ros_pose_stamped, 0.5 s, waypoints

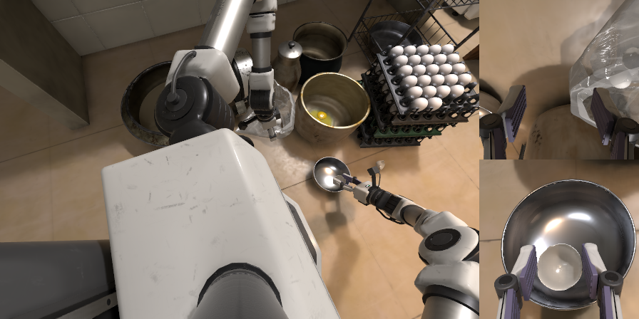R 535 105 93, -16 72 -68, 98 4 -19, 43. L 330 381 168, 25 -7 -97, 10 99 -5, 62. Camera 73 54 875, 13 34 -93, 93 -36 0
right_pose: {position: {x: 0.5353, y: 0.1053, z: 0.0929}, orientation: {x: -0.661, y: -0.633, z: -0.207, w: 0.346}}
right_gripper: {position: 0.0428}
left_pose: {position: {x: 0.3299, y: 0.3808, z: 0.1679}, orientation: {x: 0.048, y: 0.990, z: -0.029, w: 0.127}}
left_gripper: {position: 0.0620}

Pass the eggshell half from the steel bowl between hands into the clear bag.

right_pose: {position: {x: 0.5206, y: 0.1079, z: 0.1537}, orientation: {x: -0.746, y: -0.423, z: -0.099, w: 0.505}}
right_gripper: {position: 0.0420}
left_pose: {position: {x: 0.3854, y: 0.2659, z: 0.2079}, orientation: {x: 0.130, y: 0.926, z: -0.093, w: 0.342}}
